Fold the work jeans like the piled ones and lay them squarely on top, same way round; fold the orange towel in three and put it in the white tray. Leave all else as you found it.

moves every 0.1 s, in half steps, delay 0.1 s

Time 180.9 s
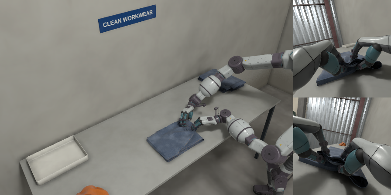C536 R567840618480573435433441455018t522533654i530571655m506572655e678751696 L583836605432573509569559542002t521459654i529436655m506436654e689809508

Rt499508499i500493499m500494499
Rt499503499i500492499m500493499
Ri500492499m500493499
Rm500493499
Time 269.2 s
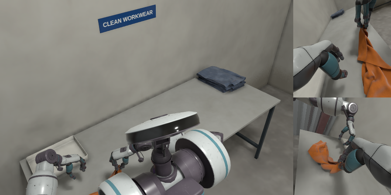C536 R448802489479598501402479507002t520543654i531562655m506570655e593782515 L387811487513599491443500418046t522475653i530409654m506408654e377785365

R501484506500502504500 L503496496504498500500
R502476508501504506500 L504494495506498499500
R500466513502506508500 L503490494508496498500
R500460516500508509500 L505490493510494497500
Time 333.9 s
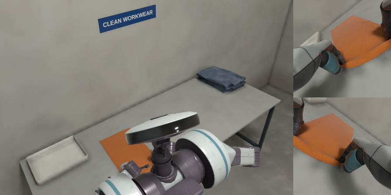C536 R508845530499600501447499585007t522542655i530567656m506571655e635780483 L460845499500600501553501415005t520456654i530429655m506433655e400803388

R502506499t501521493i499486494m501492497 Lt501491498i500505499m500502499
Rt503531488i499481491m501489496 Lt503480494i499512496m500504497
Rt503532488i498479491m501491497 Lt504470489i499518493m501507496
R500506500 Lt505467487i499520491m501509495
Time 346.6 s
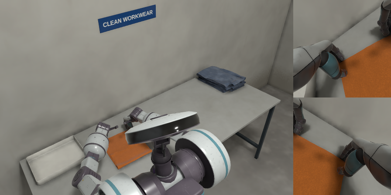C536 R456844615501600500450501587040t521528653i530588655m506588654e558785519 L407844585500600500553500415040t522472653i530412655m506412655e414775448

R500506500 L500506500
R500508500 L500508500
R500506500 L500508500
R500508500 L500508500
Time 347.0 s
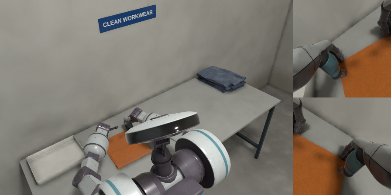C536 R457845615501600500451501587040t521528653i530588655m506588654e557785519 L407845585500600500553500415040t522472653i530412655m506412655e414776448

R500508500 L500508500
R498508501
R498510501
Lt500500501
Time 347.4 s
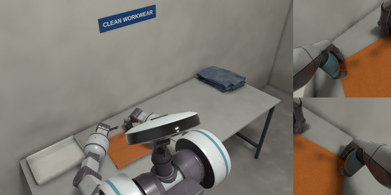C536 R457846614501600499451501587039t521528653i530588654m506588654e557785519 L407845585500600500552499415039t521472653i530412655m506412655e415776448

hold
hold
L498508501i500501499
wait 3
Rt500502500i500497500m500497500 Lt500496500i500502501m500504500
R501506502t500504500i500495500m500496500 Lt500495500i500503501m500505500
Rm500496500 L498506501t500494500i500504501m500505500
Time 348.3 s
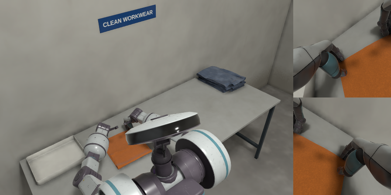C536 R457846614501600499451501587039t521528653i530587655m506587654e557786519 L407845584501600499552499415037t521471654i530413654m506413655e415776448

R499506503t500504500i500495500m500496500 Lt500494500i500506500m500505500
Rt500504500i500495500m500496500 Lt500494500i500507500m500505500
Rt500504500i500495500m500496500 Lt500494500i500507500m500505500
Rt500505500i500495500m500496500 Lt500493500i500507500m500506500
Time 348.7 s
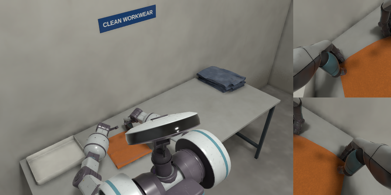C536 R457846614501600499451501587030t521531653i530581655m506582654e557786519 L407845584501600499552499415025t521466654i530420655m506420655e414776448

R498508501t500505500i500495500m500496500 Lt501493499i500507499m500506499
Rt500505500i500495500m500496500 Lt501492499i500507499m500506499
Rt500505500i500495500m500496500 L498510501t500493499i500506500m500505500
Rt501506500i500494500m500496501 Li500505500m500504500
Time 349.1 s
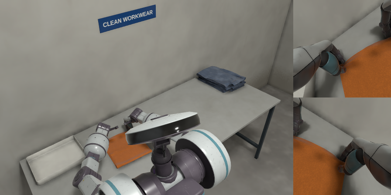C536 R457846614501600499451501587019t521535653i530574655m506576654e557786519 L407845584500600500552499415009t521458654i530429655m506428654e414776448

Rt501506500i500494500m500496501 Lt500499500i500506500m500505501
Rt500502500i500493500m500495500 Li500508499m500505500
Ri500492499m500494499 Li500509499m500506500
Ri500491498m500494499 L497510499i500505498m500507499
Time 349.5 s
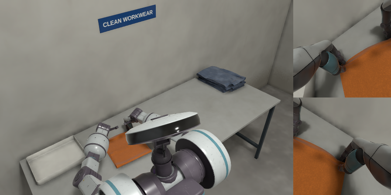C536 R457846615501600499451501587013t521537654i530569656m506571655e557786519 L407845585500600500552500415004t521458654i530434656m506433655e415776448

R500510500i500492498m500494499 L497510499t500497499i500503499m500502499
Rm500494500 Lt501485496i499509496m501504497
Rm500494499 Lt503474492i499516494m501507496
Rt501509498i500495498m500497498 Lt504466488i498521491m501510495
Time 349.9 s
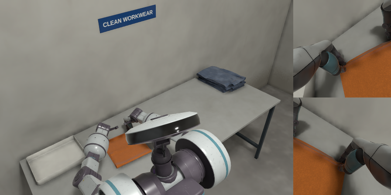C536 R457846615501600500451501587009t521536654i530564655m506567655e557786519 L407845585500600500552500415001t521459654i530438655m506435655e414776448

R500508500t502521494i499489496m500494496 Lt504467487i498520491
Rt503531490i499483493m501490495 Lm500510495
Rt504533488i499481491m501489494 Lt503468487i497521490
R499508503t503533488 Lm501510495
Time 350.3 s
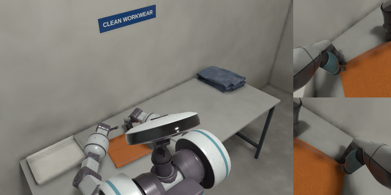C536 R457846614501600500451501587004t522539654i532560654m506566655e557786519 L407845584500600500552500415000t521456653i530437655m505437654e414776448

Ri497483492m501489495 L496508500
R499510503i500482492m501493497
R501510502
Rt504533488i499481491 L498510501
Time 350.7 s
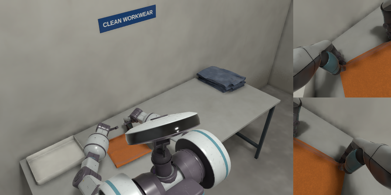C536 R457846615501600500451501587001t521540654i530560654m506562653e557786519 L407845584500600500552500415000t521456653i531437655m506437654e414776448

Rm500493497
hold
hold
Rm501493497
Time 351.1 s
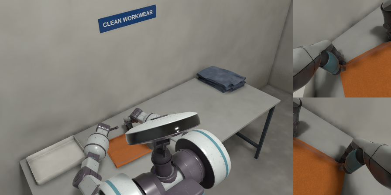C536 R457846614501600500451501587001t521540654i529561654m507561653e557786519 L407845584500600500552500415000t521456653i531437655m506437654e414776448

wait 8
R501506502 L497506499
R500500500 L497500499
R502494499 L497496499
R504486498 L499486498
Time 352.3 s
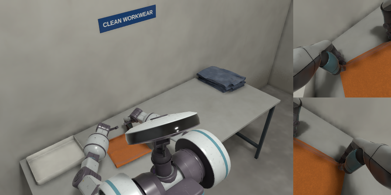C536 R456845614501600500450501587001t521540654i529561654m507561653e558786519 L407845584500600500552500415000t522456653i531437655m506437654e414776448

R504478495501502502500m500493496 L502478495
R505472493t504533488 L504474491501502502500
R508472489 L505474488
R508472486 L507472487
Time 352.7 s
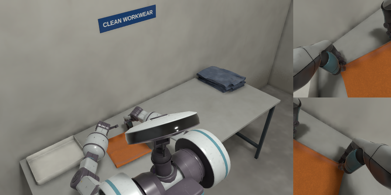C536 R457840613500600500451500587000t521540654i529561654m506561653e560786519 L408840583499600500552501415000t522456653i531437655m506437654e412776446

R509470484500500500500 L506468485500500500500
R514468479501500502500 L511468478501500502500
R517468473504500503500 L515468474504500503500
R520468469505500504500 L517468468505500504500
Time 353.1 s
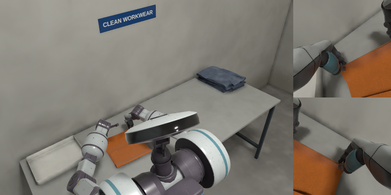C536 R460832609499600502451497587000t521540654i529561654m506561653e567786518 L410832579498600502552503415000t521455653i531437655m506437654e407778441

R521470463505500504500 L518470465505500504500e474510469
R523476463506500503500 L519478464505500504500
R521482463506500503500 L520480466505500504500
R523484463506500506500 L521484463506500503500
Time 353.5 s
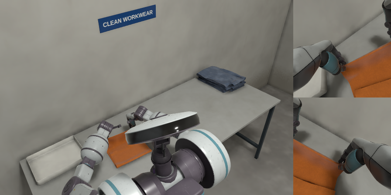C536 R463827603496600507452492587000t521540654i529561654m506561653e574787516 L413827573495600506552508415000t521455653i531436655m506437654e403780435

R524484460506500506500 L520484462507500505500
R526486456507500505500e555504479 L522488456508500507500
R526488456508500507500 L523488458508500507500
R527492458508500507500 L523494458508500507500
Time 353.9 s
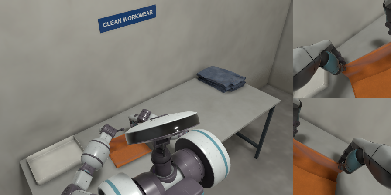C536 R468823594491599512452485587000t521540654i529561654m506561653e584789511 L418823565491599513551516415000t522455653i531436655m506437654e400784427

R524500457508500507500 L524498460508500507500e490516465
R525504459510500506500 L523504458508500507500
R524508457510500506500 L521506459508500507500
R524514457508500507500 L523516458508500507500
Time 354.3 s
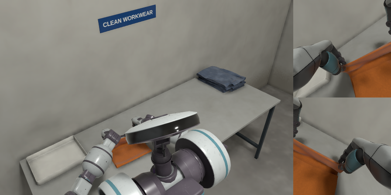C536 R473822586486597519453477585000t521541654i529561654m506561653e595791505 L423822557486597520550524417000t522455653i531436655m506437655e398788419

R525516459508500507500 L524518460508500507500
R525520459510500506500 L522522461508500507500
R524524460511500508500 L520524462509500509500e500522462
R522526461508500507500 L520526462509500509500e501520465
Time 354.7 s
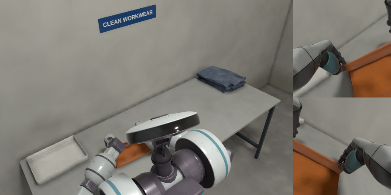C536 R478825577481595526455468583000t521541654i529561654m506561653e604794496 L427825549481595526549532419000t522455653i531436655m506437655e398793411

R521528463507500505500 L518526465508498507500e504520466
R520528469507500505500 L517528468507498505500
R518530470507500505500e526512461 L515530474505500504500
R516530475506500503500 L514530476505500504500
